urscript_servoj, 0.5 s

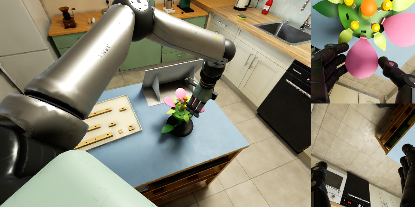R joints -11 146 19 103 -72 53 37, 464 -378 541, 0 0 -100, 0 100 0, 126, tips 0 -75 145, 23 74 147, 0 74 147, -23 74 147. L joints 107 15 -126 78 -63 21 -40, 618 133 231, 1 3 -100, 98 -22 0, 56, tips 0 36 145, 23 -33 146, 0 -38 147, -23 -34 146. Torso joints 911. Base. Head 34 48. Camera 122 42 776, 56 37 -74, 55 -83 0
servoj([-0.1924, 2.5526, 0.3314, 1.7929, -1.2607, 0.9196, 0.6533]) # right
rq_move(0) # right
set_thumb([0.000, -0.075, 0.145]) # right
set_index([0.023, 0.074, 0.147]) # right
set_middle([0.000, 0.074, 0.147]) # right
set_ring([-0.023, 0.074, 0.147]) # right
servoj([1.8658, 0.2547, -2.2030, 1.3568, -1.1016, 0.3676, -0.6903]) # left
rq_move(141) # left
set_thumb([0.000, 0.036, 0.145]) # left
set_index([0.023, -0.033, 0.146]) # left
set_middle([0.000, -0.038, 0.147]) # left
set_ring([-0.023, -0.034, 0.146]) # left
set_torso([0.911])
set_base([0.000, 0.000, 0.0000])
set_head([0.5851, 0.8334])

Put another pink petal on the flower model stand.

servoj([1.8680, 0.2628, -2.2042, 1.3631, -1.1014, 0.3654, -0.6927]) # left
rq_move(171) # left
set_thumb([0.000, 0.034, 0.145]) # left
set_middle([0.000, -0.034, 0.147]) # left
set_base([0.000, 0.000, -0.0004])
set_head([0.5867, 0.8333])
